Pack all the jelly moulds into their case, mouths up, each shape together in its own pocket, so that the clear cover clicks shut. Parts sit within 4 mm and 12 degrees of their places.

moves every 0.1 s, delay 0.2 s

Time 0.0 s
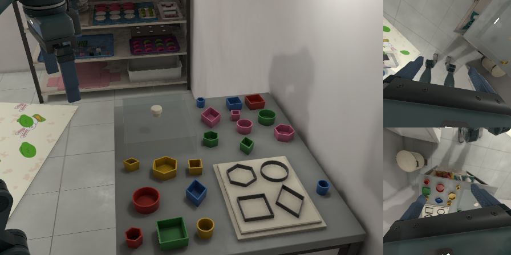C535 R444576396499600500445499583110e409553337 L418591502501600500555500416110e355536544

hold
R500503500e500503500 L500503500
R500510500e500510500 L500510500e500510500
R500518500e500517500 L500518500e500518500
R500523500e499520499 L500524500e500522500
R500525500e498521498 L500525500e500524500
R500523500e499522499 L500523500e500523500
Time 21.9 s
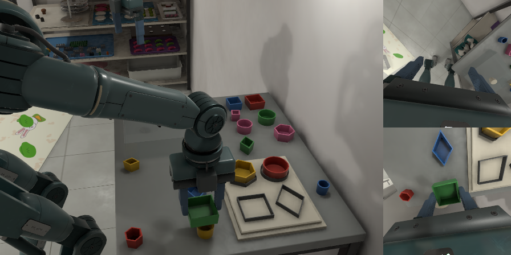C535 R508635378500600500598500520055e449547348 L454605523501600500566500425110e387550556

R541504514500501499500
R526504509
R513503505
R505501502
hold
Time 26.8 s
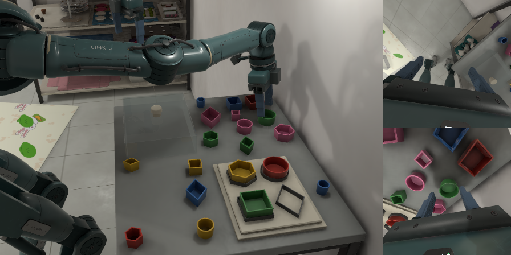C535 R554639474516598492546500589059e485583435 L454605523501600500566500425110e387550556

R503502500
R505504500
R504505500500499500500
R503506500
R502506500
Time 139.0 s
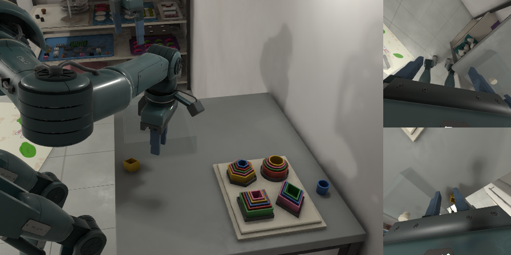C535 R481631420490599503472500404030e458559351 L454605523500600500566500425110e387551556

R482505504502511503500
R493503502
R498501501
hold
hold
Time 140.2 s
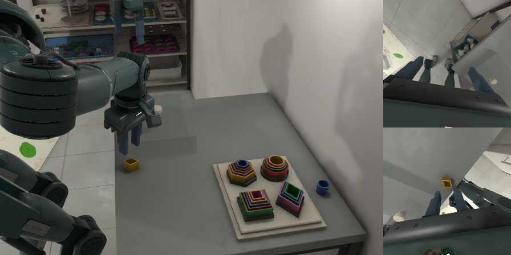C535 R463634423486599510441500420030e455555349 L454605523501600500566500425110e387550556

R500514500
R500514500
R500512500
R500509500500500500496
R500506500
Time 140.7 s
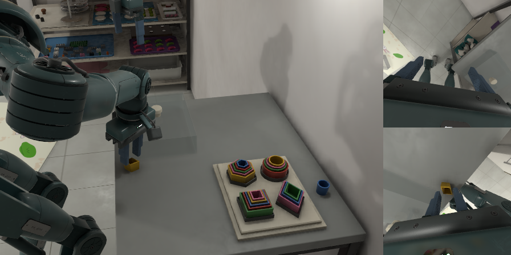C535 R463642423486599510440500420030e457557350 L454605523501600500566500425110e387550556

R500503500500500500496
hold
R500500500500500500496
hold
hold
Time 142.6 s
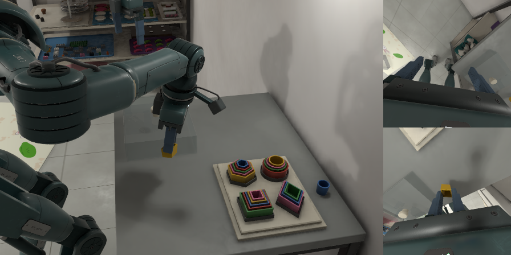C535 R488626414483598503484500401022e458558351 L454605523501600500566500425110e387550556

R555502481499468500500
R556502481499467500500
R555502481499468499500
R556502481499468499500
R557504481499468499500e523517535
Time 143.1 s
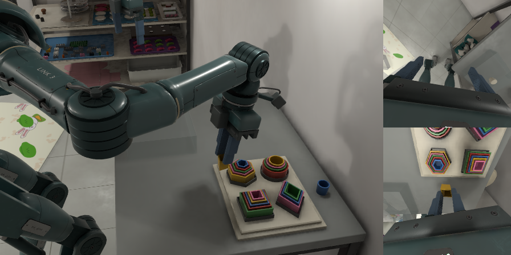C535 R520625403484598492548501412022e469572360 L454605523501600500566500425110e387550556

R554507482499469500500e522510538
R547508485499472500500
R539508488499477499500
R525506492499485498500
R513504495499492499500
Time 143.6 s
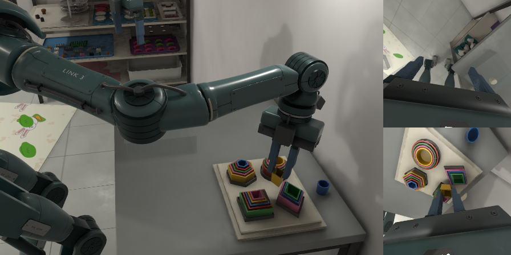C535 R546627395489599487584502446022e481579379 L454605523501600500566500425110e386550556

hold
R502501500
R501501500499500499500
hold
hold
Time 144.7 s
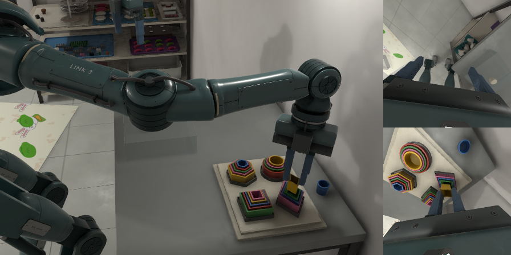C535 R554630392493598484591500459022e485579388 L454605523501600500566500425110e387550556

R500511500
R500508500
R500505500
R500502500
R500501500
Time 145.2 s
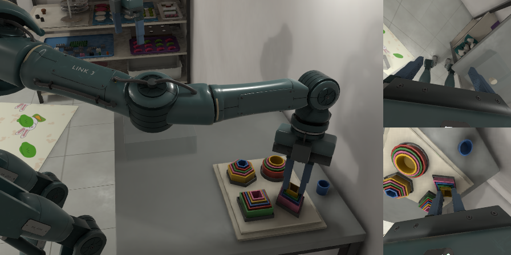C535 R555636392493598484591500458022e485581389 L454605523501600500566500425110e387550556

hold
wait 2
R500500500500500500510
R500500500500500500507
hold
hold
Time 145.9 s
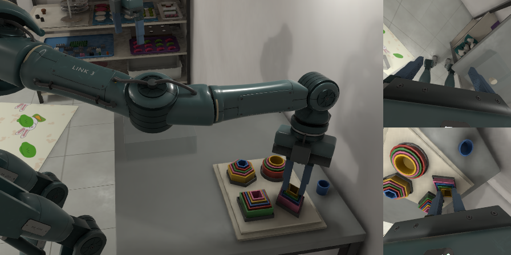C535 R555636392493598484591500458023e485581389 L454605523501600500566500425110e387550556

R500498500
R499495500
R497491504501500500500
R494487511503500499500
R491489518506500497500
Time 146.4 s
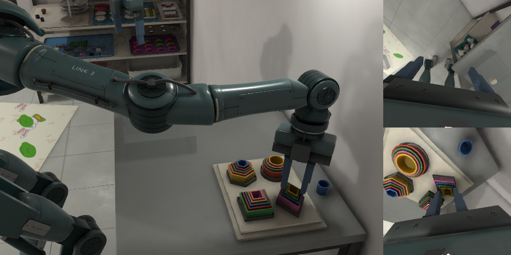C535 R554635392493598484591500458029e484581388 L454605523501600500566500425110e387550556

R489495522510500495500
R489499520510500495500
R492499514508500497500
R496499508505500499500
R499500503
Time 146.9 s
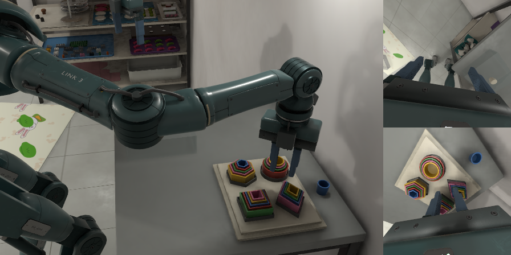C535 R549631402499600497591499459029e480581378 L454605523501600500566500425110e387550556

hold
hold
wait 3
B504496499
B511489498
B515485498
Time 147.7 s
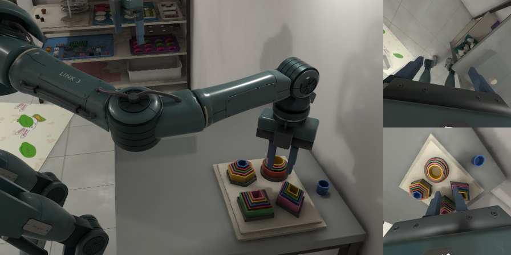C535 R549631403500600500591500459029e479581376 L454605523501600500566500425110e387550556

B512488499
hold
hold
hold
hold
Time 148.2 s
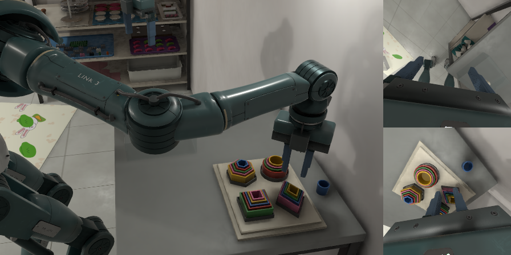C535 R556632402499600500591501458029e486581375 L462605522500600500565500424110e394550556

hold
hold
hold
hold
R500500500500502500506
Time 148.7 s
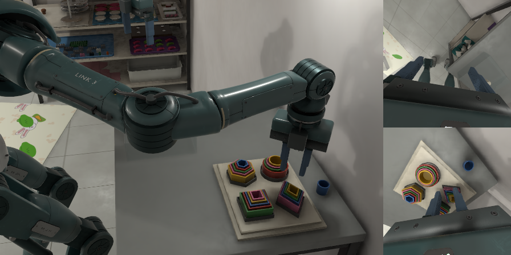C535 R555631402500600500591500458029e486581375 L461605522501600500565500424110e394550556

R499500500500505500500
R496500499500511500500
R494500498500519500500
R493500498499526500500
R493500498498531501500
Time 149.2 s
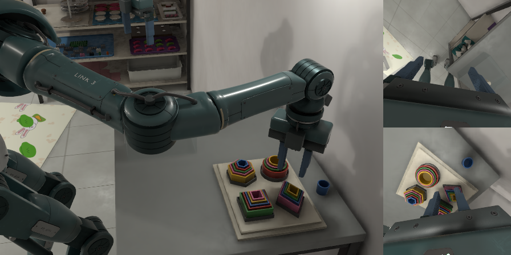C535 R554631401500600500585500447035e485581374 L461605522501600500565500424110e394550556

R493500498498534501500
R493500498499534502500
R494500498499534502500
R495500498499535502500
R496500499499534502500
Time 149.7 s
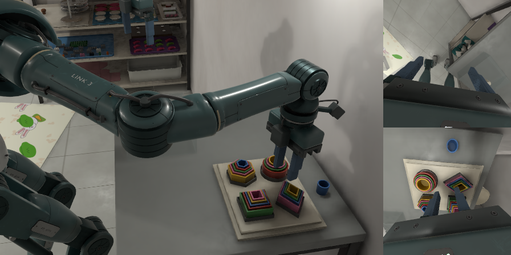C535 R551631401497600499547500412035e484580371 L461605522501600500565500424110e394550556

R497500500499534503500
R498500501500534503500
R500500501500534502500
R501500500500534502500
R502500501501534502500
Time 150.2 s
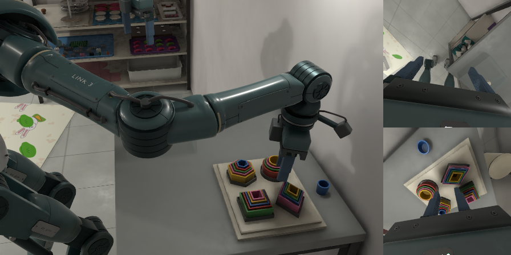C535 R549631400492600502479500402035e484581372 L461605522501600500565500424110e394550556

R503500501501534502500
R505500502501534502500
R507500502502535501500
R508500502502535501500
R508500501502534501500
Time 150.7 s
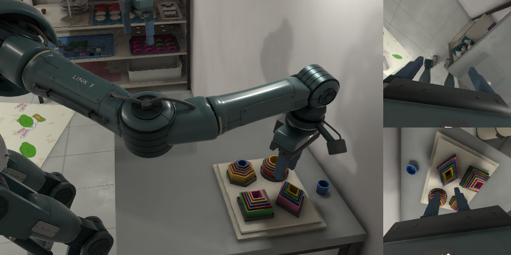C535 R551631401491599510425500434035e484581373 L461605522501600500565500424110e394550556

R510500502502534501500
R511501502502534500500
R512501502502534500500
R514500502502534500500
R516499502503534499500
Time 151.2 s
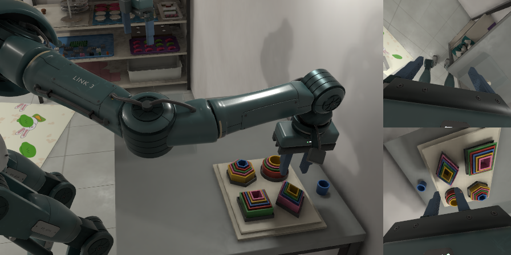C535 R556631402498598518400500492035e485582373 L461605522501600500565500424110e394550556

R516500503502534498500
R517502502502534499500
R518507502502534499500
R519511501502533498500
R517516502501529498500
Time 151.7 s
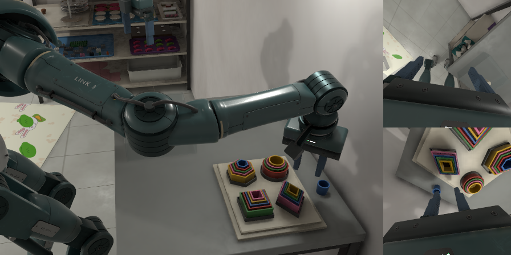C535 R565631403511597520415499553035e485583375 L461605522501600500565500424110e394550556

R514518501501524498500
R509513501500515498500
R505507500500507499500
R502503500500502500500
hold
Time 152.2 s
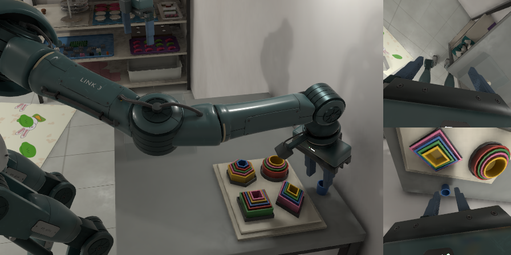C535 R572639403521597514444500583035e487586380 L461605522501600500565500424110e394550556

hold
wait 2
R503501501
R506503501
R507503502
R506503502
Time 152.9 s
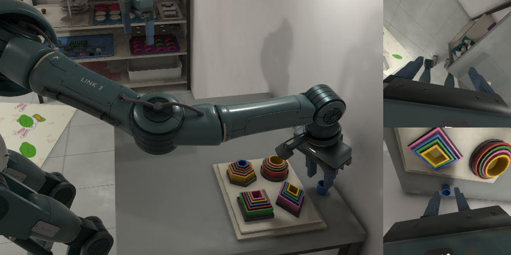C535 R573639403521597514445500584035e487587381 L461605522501600500565500424110e394550556

R504503501
R503504501
R501506500
R500507500500500500496
R500506500
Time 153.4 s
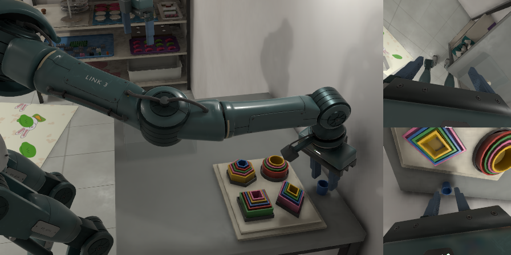C535 R576641404522597514445500584035e490587387 L461605522501600500565500424110e394550556

R500503500500500500496
hold
R500500500500500500496
hold
hold
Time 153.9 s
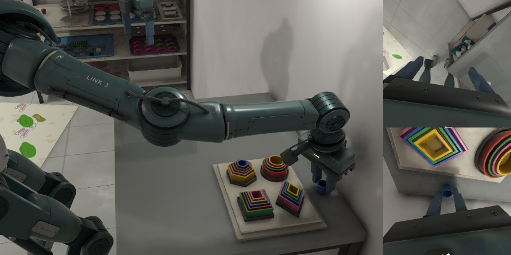C535 R576643404521597514445500584028e490587387 L461605522501600500565500424110e394550556

hold
R500500500500500500496
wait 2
R499494500500498500500
R497487501500495500500
R492476504500488500500
R486468507500480500500
R480467510501472500500
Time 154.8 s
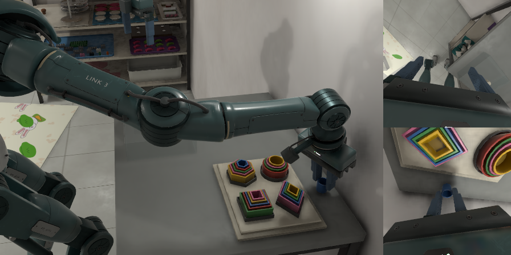C535 R575641404521597515442500582026e489587386 L461605522501600500565500424110e394550556

R476472512501467501500
R475483512501464501500
R475494512501464501500
R474500511501464501500
R474500511500465500500
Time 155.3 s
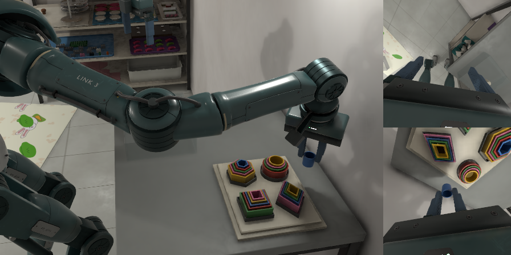C535 R564626410511597523409500542026e486582377 L461605522501600500565500424110e394550556

R478502509500469500500
R482503507500475500500
R489504505501485501500
R494503502500492501500
hold
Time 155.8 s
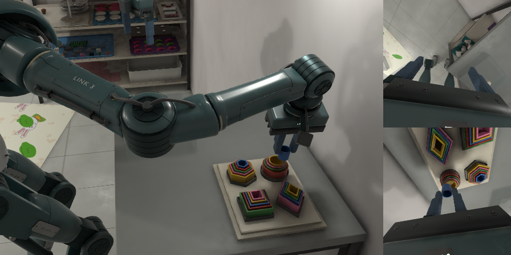C535 R552627415496597526401500484026e485582374 L461605522501600500565500424110e394550556

hold
hold
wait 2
R499502501
R498505502
R498508502
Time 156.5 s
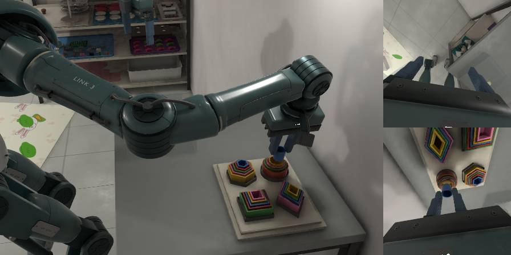C535 R550628415494597525403500477026e485583374 L461605522501600500565500424110e394550556

R499510500
R500511500
R500511500
R500508500
R500505500
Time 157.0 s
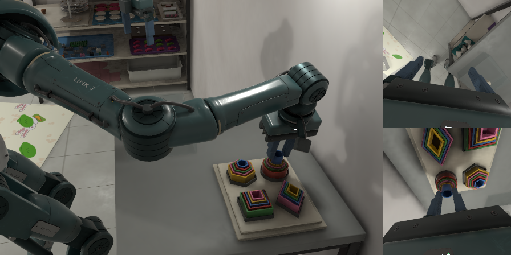C535 R550632416494597525403500477026e484584373 L461605522501600500565500424110e394550556

hold
R500501500
hold
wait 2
R500500500500499500510
R500499500500499500507
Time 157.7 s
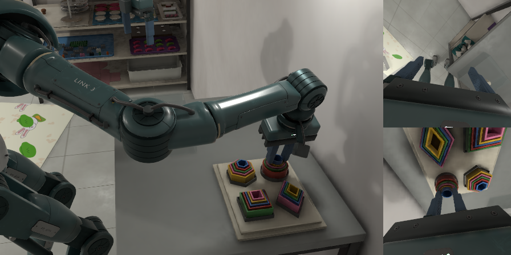C535 R550635416494597525403500478026e484585374 L461605522501600500565500424110e394550556

hold
hold
R500498500
R500494500
R495486503500499499500
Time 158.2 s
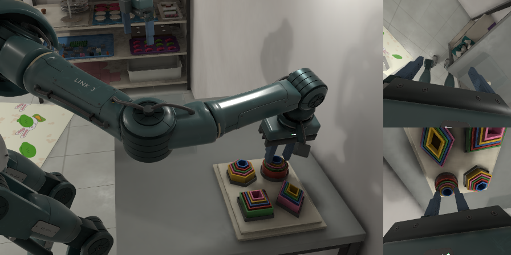C535 R550635416494597525403500477033e484585374 L461605522501600500565500424110e394550556

R487478508500496499500
R475478516499492500515
R462485524498488499500
R451493530496485498500
R445498534495484498500
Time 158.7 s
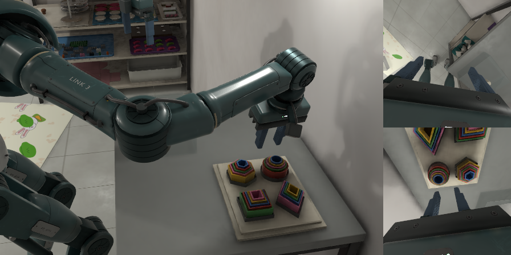C535 R542626421493597523405500469039e483582370 L461605522501600500565500424110e394550556

R444500535495483498500
R444500535495482498500
R443500536495482497500
R443500536495483496500
R443500537496483496500
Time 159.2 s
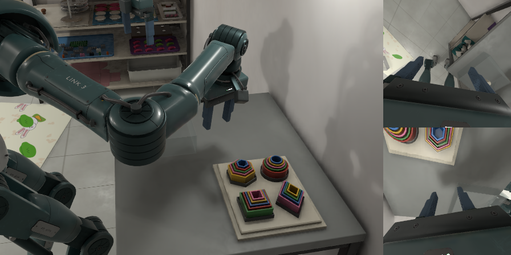C535 R512625439492599511419500441048e481580367 L461605522500600500565500424110e394550556

R445500536496483496500
R450501533497484496500
R458500528498487497500e512508535
R469500520498490498500e511496527
R482500512499494499500e508492515
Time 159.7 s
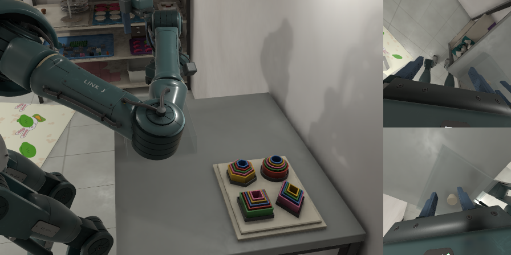C535 R483625457499600502441501419048e487590382 L461605522501600500565500424110e394550556

R492501505
hold
R499500501500500500500
hold
R500500500
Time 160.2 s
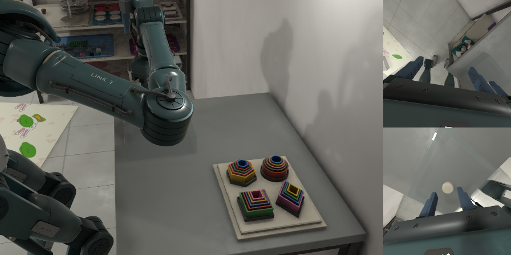C535 R476626461500600501447500415048e490589390 L461605522501600500565500424110e394551556

hold
hold
hold
R502505497
R503509495
R502513496
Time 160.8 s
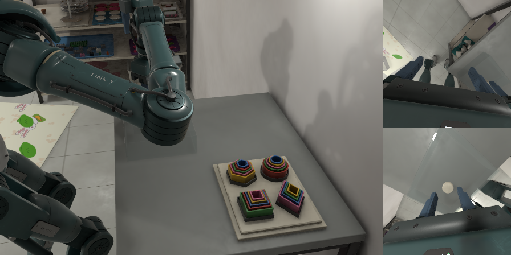C535 R476626461500600500447501415048e490589390 L461605522501600500565500424110e394551556

R501514498
R500513499
R500510500500500500460
R500506500500500500460
R500503500500500500460
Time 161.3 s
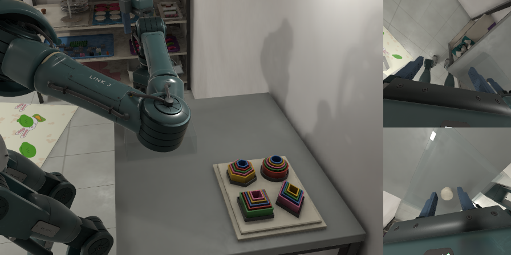C535 R477632460500600500447500415048e489590387 L461605522501600500565500424110e394551556

R500502500500500500464
hold
hold
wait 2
R502495498
R506487494
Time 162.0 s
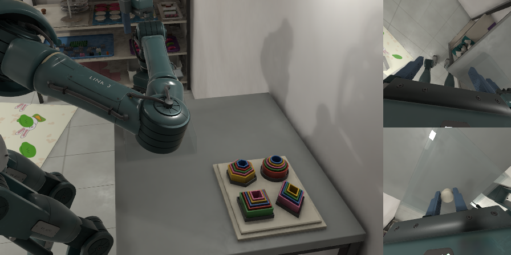C535 R477633460500600501447501415029e488591387 L461605522501600500565500424110e394551556

R516475486
R527465477
R537463467
R543468461
R546480458499500500500
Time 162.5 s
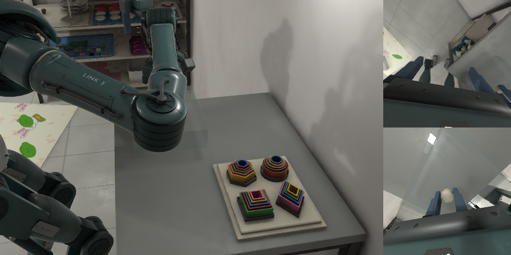C535 R486622452500600501447501415029e488585381 L461605522501600500565500424110e394551556

R547492458
R547498458
R546499457
R546500458
R546500459
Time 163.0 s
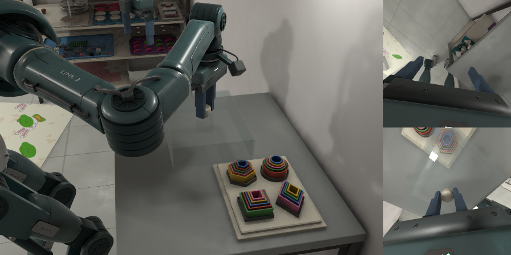C535 R510615430499600501447500415029e480574364 L461605522501600500565500424110e394551556

R546501458499501500500
R544502460
R538503465
R530504473
R520503483
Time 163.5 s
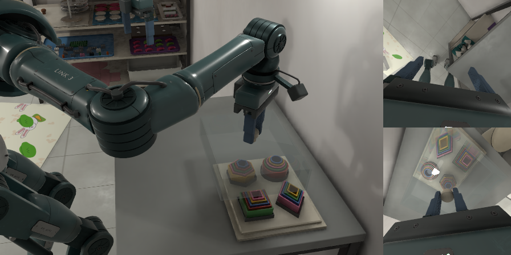C535 R535616408499600501447500415029e477572361 L461605522501600500565500424110e394551556

R510502492499500500500
hold
hold
R500499501
hold
